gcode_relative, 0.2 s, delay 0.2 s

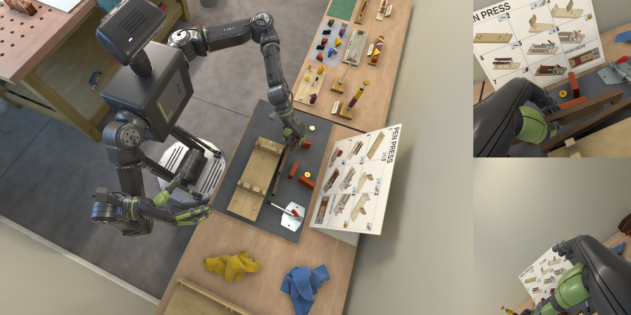R 374 -319 423, 47 88 -9, 88 -47 5, 96, tips 15 -12 123, 21 106 124, 4 106 125, -13 107 122, -28 104 102. L 569 54 135, 1 -37 -93, -100 3 -2, 7, tips 15 -36 124, 23 -58 125, 6 -58 125, -10 -42 56, -22 -42 51. Base. Camera 552 -430 1030, -17 36 -92, 92 38 -2

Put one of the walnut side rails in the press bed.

T2 G91 G1 X-34.3 Y-29.5 Z-0.4 A0.2 B-0.2 C0.6 S0.0
